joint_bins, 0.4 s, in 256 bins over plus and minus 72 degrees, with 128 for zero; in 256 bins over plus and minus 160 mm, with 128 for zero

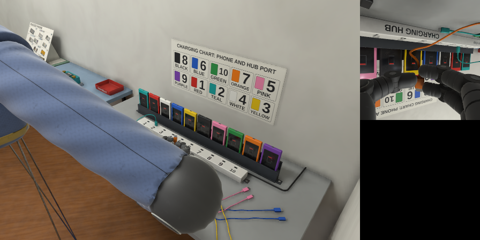R joints 48 67 -112 114 46 -5 -35, 649 -279 958, 82 53 -19, -54 84 2, 5, tips 0 -16 158, 15 7 161, -15 15 160. Torso joints 911. Base. Camera 39 -950 1661, 58 61 -54, 73 -69 1

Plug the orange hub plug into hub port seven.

117 122 136 121 143 132 199 0 128 128 128 128 128 128 128 128 128 129 128 128 128
